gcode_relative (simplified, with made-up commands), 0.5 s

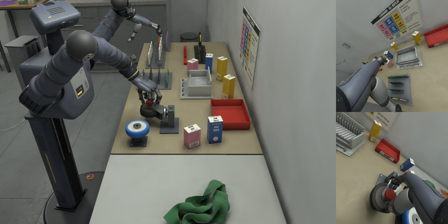R 428 30 116, 0 0 -100, 100 0 0, 43, tips 15 17 124, 24 76 125, 6 76 125, -10 40 66, -22 39 60. L 346 292 301, 0 0 -100, -79 -61 0, 96, tips 15 36 106, 21 -129 107, 4 -130 108, -13 -131 104, -31 -125 83. Base. Camera 776 -1053 801, -20 81 -55, 98 22 -3

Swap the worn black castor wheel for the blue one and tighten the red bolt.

T1 G91 G1 X0.3 Y-0.4 Z0.1 A-0.2 B0.2 C-48.8 S37.8
T1 M100 (thumb) -0.3 6.4 0.0
T1 M100 (index) 0.0 -6.0 0.0
T1 M100 (middle) 0.0 -5.0 0.0
